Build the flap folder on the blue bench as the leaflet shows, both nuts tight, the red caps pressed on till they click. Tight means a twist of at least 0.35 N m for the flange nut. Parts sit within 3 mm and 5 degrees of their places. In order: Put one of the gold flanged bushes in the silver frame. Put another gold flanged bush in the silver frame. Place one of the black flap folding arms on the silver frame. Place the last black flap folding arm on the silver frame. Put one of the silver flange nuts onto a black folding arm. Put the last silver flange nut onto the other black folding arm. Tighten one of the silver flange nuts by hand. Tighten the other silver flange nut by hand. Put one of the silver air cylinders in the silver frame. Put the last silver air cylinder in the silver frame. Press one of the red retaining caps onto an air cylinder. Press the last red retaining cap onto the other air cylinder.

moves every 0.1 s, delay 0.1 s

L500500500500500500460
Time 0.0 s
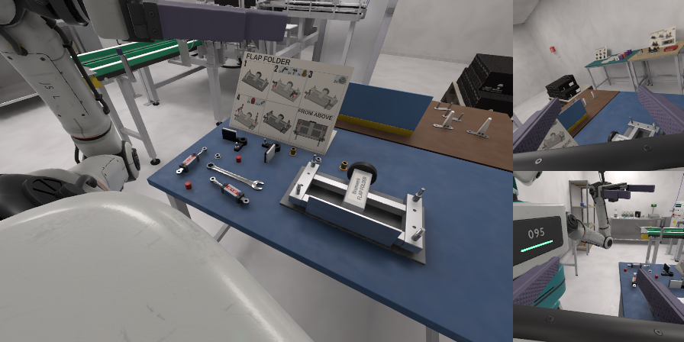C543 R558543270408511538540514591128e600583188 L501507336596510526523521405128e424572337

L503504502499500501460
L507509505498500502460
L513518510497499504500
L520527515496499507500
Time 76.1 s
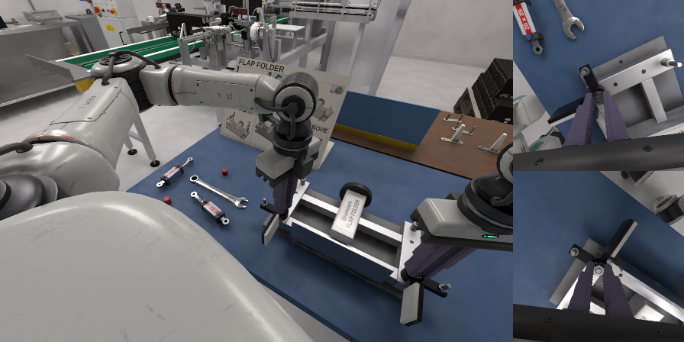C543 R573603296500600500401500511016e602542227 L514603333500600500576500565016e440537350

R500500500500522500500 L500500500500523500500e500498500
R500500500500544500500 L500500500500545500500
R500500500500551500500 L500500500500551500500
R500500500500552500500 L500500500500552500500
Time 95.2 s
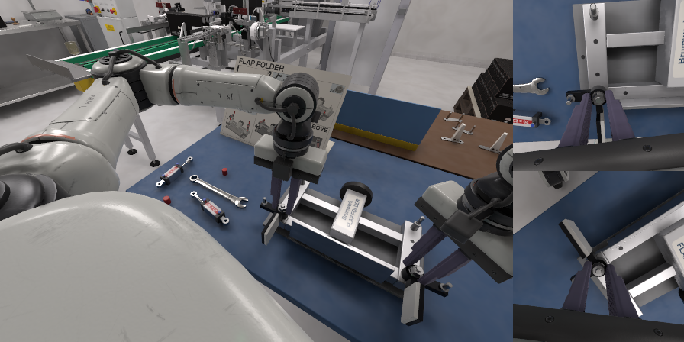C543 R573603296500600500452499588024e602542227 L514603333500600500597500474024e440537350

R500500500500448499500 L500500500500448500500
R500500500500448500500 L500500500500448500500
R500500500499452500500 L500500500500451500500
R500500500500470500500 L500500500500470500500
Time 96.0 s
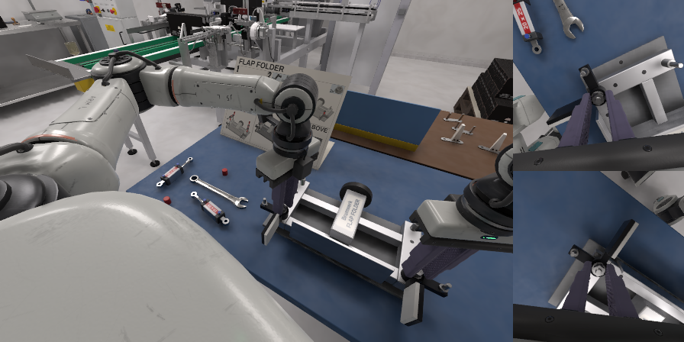C543 R573604296500600500401500510024e602541227 L514604333500600500576500565024e440537350

hold
hold
hold
hold
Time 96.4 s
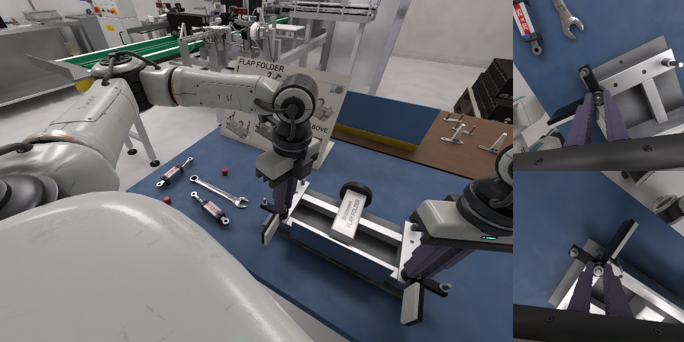C543 R573604296500600500401500510016e602542227 L514604333500600500576500565016e440537350

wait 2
R500500500500523500500 L501500500500521500500e500497500
R500500500500546500500 L501500500500543500500
R500500500500552500500 L500500500500550500500
R500500500500552500500 L500500500500550500500
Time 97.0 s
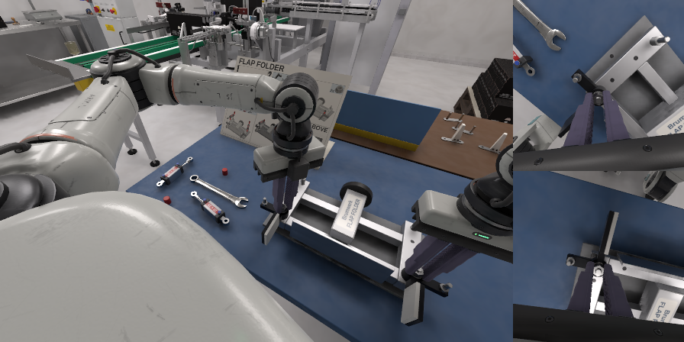C543 R573603296500600500420500560016e602542227 L514604333500600500598500519016e440537350

R500500500500553500500 L500500500500550500500
R500500500500553500500 L500500500500550500500e500499500
R500500500500553500500 L500500500500550500500
R500500500500553500500 L500500500500550500500
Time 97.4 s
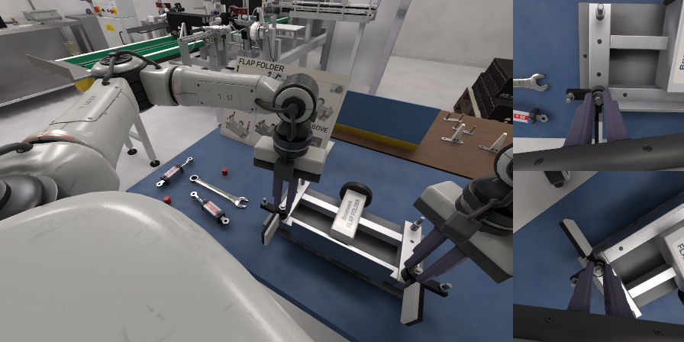C543 R573604296500600500490500599016e602542227 L514604333500600500583500445016e440537350

R500500500500553500500 L500500500500550500500
R500500500500553501500 L500500500500551500500e499498500
R500500500500553500500 L500500500500551500500
R500500500500553500500 L500500500500550500500
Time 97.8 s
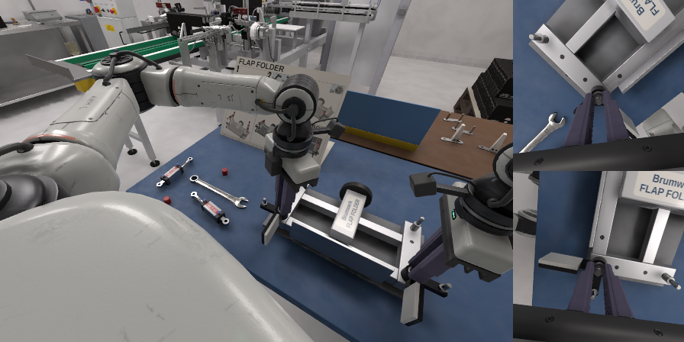C543 R573604296500600500565500576016e601543227 L514604333500600500521500402016e441537350

R500500500500553500500 L500500500500550500500
R500500500500553500500e500507499 L500500500500550500500
R500500500500553500500 L500500500500550500500e498498500
R500500500500553500500 L500500501500550500500
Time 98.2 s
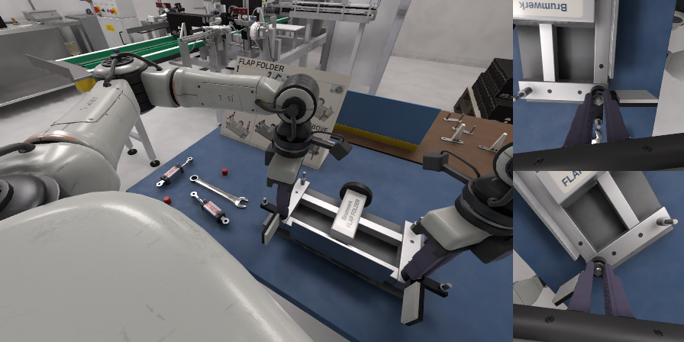C543 R573604296500600500600500504016e601545227 L514604333500600500446500416016e441537350

R500502500500553500500 L500503501500550500500
R500505500500553500500 L500505501500551500500
R500507500500553500500 L500507501500551500500
R500510500500553500500 L500510501500550500500e498503500
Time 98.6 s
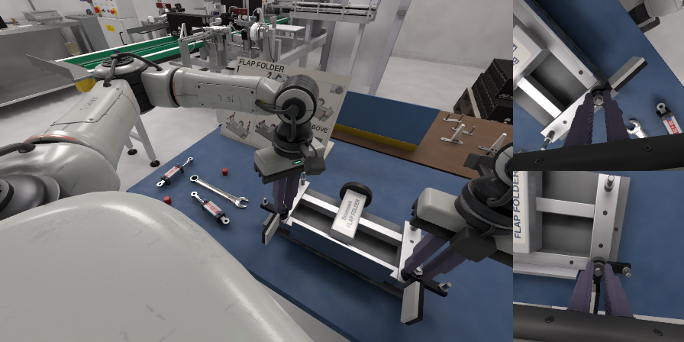C542 R573604297500600500571500430016e601546228 L514604334500600500403500478016e441538351

R500512500500553500500 L500512501500550500500e500501499
R500514500500550501500 L500515501500548501500
R500515500499540501500 L500514501499539501500
R500514500499529501500 L500513501499528501500
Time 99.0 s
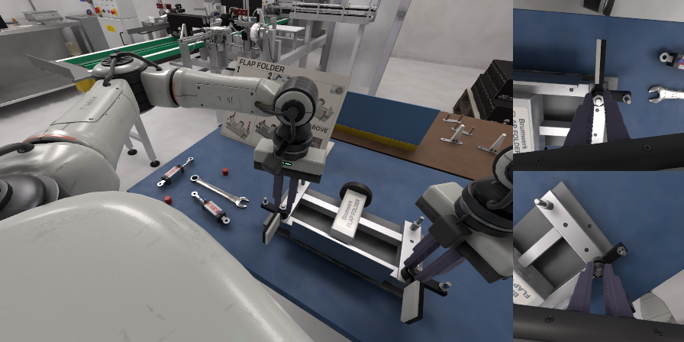C542 R574604297501600501507501400016e602548228 L514604334501600501411500545016e441538351

R500514500499522501500 L500513501499521501500
R500514500499518501500 L500513501500518501500
R500514500499515501500 L500513501500516501500
R500514500499514501500 L500513501499515501500
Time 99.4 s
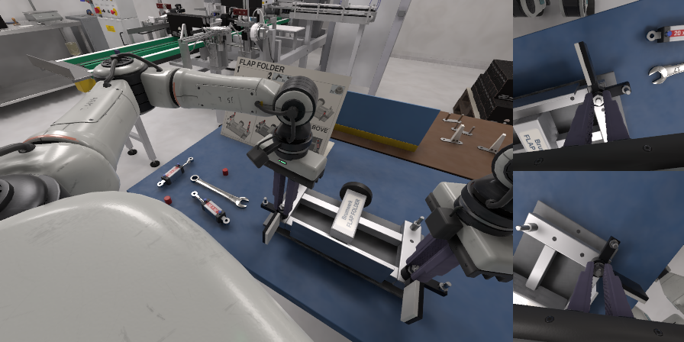C542 R574604297501600501480501402016e601548228 L514604334500600501425500566016e441538351

R500514500499513501500 L500513501499514501500
R499513500499512501500 L500513500499512500500
R499510500499508501500 L500510500499508500500
R499507500 L500506500
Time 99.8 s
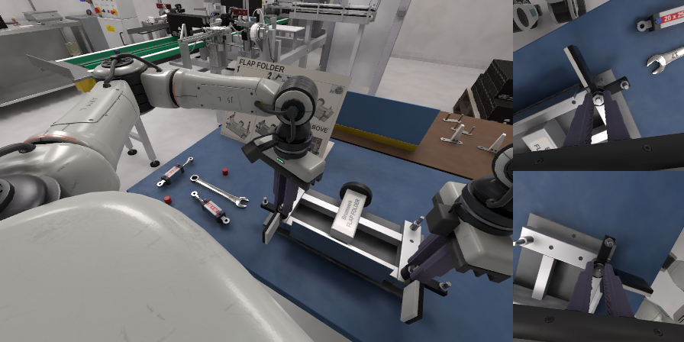C542 R574604297501600500467501406017e601548228 L514604334501600500435500576017e441538351

R499503500 L500503500
R499501500 L500500500
R499500500
hold
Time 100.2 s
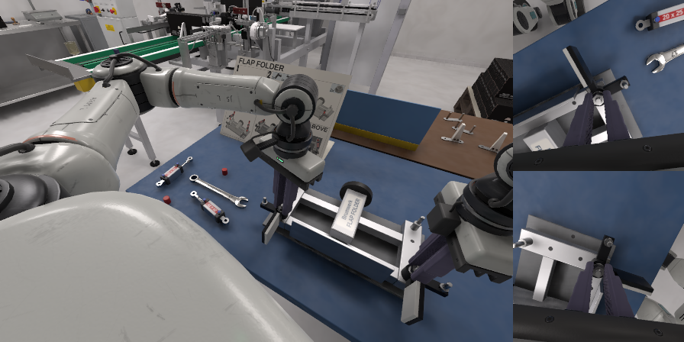C543 R573604296500600500466500406017e601548227 L514604333500600500436500577017e440538350

hold
R499500501500501500513 L500500500500501500513
hold
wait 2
L500500500
